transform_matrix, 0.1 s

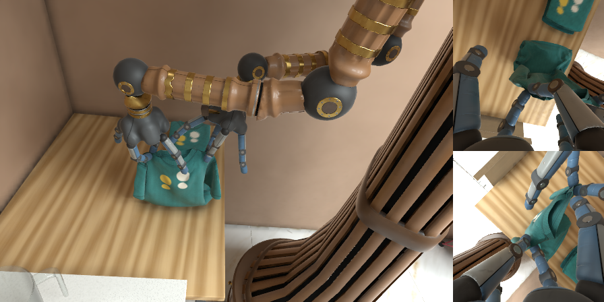R 413 232 253, 15 40 -91, 55 -79 -26, 0, tips 0 -7 182, 116 0 177, 0 12 183, -123 0 175. L 551 334 246, 9 -21 -97, 13 -97 22, 0, tips 0 11 175, 115 0 177, -1 -8 173, -116 0 177. Camera 59 804 827, 36 -69 -63, -83 -54 12
right matrix: 0.824 0.547 0.146 0.413 0.457 -0.795 0.399 0.232 0.335 -0.262 -0.905 0.253; gripper: 0.000; thumb: 0.000 -0.007 0.182; index: 0.116 0.000 0.177; middle: 0.000 0.012 0.183; ring: -0.123 0.000 0.175
left matrix: 0.988 0.129 0.087 0.551 0.145 -0.966 -0.213 0.334 0.057 0.223 -0.973 0.246; gripper: 0.000; thumb: 0.000 0.011 0.175; index: 0.115 0.000 0.177; middle: -0.001 -0.008 0.173; ring: -0.116 0.000 0.177

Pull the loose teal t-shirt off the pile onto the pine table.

right matrix: 0.829 0.538 0.150 0.414 0.448 -0.801 0.397 0.230 0.334 -0.262 -0.906 0.253; thumb: 0.000 0.013 0.172; middle: 0.000 -0.014 0.166; ring: -0.129 0.000 0.171
left matrix: 0.988 0.126 0.085 0.553 0.142 -0.966 -0.214 0.331 0.056 0.224 -0.973 0.246; thumb: 0.000 0.006 0.172; index: 0.116 0.000 0.177; middle: 0.000 -0.001 0.169
